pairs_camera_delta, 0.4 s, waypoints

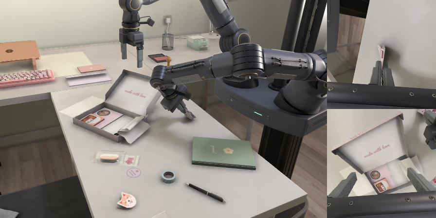R -128 -197 1200, -3 88 47, 59 39 -70, 110. L 84 3 1230, 42 52 75, -59 78 -20, 2. Camera 628, 3 -88 -47

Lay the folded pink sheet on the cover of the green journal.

R: position x=+1 y=+0 z=+0 | L: position x=-2 y=+5 z=+0 rotation rx=+5.1 ry=+2.5 rz=-4.5 grip=+40
